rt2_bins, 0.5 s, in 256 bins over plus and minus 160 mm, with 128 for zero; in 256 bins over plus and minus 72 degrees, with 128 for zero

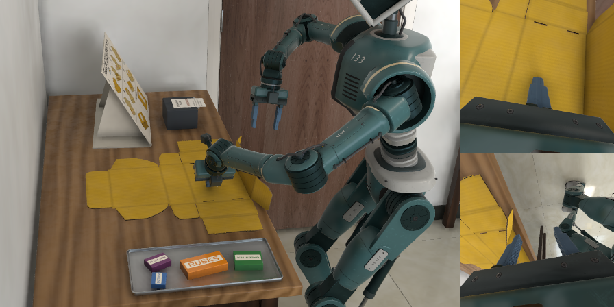R 320 -205 104, 11 23 -97, -98 -16 -15, 65. L 502 23 18, 11 -61 -79, -99 -16 -1, 0. Base. Camera 576 1699 976, -7 -89 -46, -100 6 4

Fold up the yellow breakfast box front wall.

0 130 122 104 129 123 129 149 128 128 128 128 128 128 254 128 128 128
